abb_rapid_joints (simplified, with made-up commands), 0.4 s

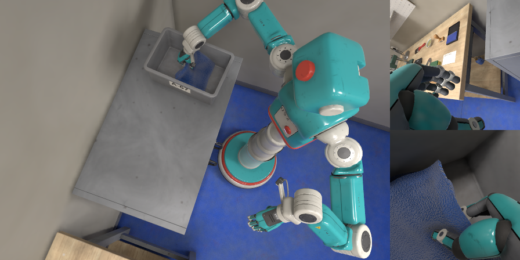R joints 76 98 -96 102 80 -55 45, 244 -374 84, -26 29 -92, 76 -52 -38, 8, tips 15 20 82, 15 34 83, 3 40 80, -9 32 82, -18 31 73. L joints 66 67 -29 132 74 -102 50, 301 199 271, 0 0 -100, -100 0 0, 43, tips 10 -4 82, 14 -58 83, 2 -57 83, -8 -58 80, -18 -59 72. Torso joints 465. Camera 439 87 1033, -11 -23 -97, -90 44 0
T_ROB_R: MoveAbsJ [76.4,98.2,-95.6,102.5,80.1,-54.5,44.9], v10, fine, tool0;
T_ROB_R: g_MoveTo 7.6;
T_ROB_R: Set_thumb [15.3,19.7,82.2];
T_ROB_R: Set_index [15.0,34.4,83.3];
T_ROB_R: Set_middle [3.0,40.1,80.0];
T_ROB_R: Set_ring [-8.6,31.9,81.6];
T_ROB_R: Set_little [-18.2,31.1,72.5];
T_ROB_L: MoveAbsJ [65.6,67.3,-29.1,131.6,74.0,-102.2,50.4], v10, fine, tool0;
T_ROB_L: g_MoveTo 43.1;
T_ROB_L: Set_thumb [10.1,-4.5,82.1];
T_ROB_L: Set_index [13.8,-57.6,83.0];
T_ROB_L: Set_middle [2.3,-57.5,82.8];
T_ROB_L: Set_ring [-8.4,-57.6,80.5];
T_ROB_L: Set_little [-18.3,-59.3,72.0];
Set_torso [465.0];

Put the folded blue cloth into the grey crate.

T_ROB_R: MoveAbsJ [73.0,86.0,-98.4,79.6,90.1,-49.3,36.0], v300, fine, tool0;
T_ROB_R: g_MoveTo 0.0;
T_ROB_R: Set_thumb [13.4,45.8,69.2];
T_ROB_R: Set_index [11.0,15.3,73.3];
T_ROB_R: Set_middle [3.0,43.5,80.7];
T_ROB_R: Set_ring [-8.1,30.0,80.8];
T_ROB_R: Set_little [-18.1,31.8,72.5];
T_ROB_L: MoveAbsJ [65.6,67.4,-29.0,131.7,74.1,-102.2,50.5], v10, fine, tool0;
T_ROB_L: g_MoveTo 43.5;
T_ROB_L: Set_thumb [10.1,-4.3,82.1];
T_ROB_L: Set_index [13.8,-57.7,83.0];
T_ROB_L: Set_middle [2.4,-56.8,82.8];
T_ROB_L: Set_ring [-8.4,-57.8,80.5];
T_ROB_L: Set_little [-18.2,-59.3,72.1];
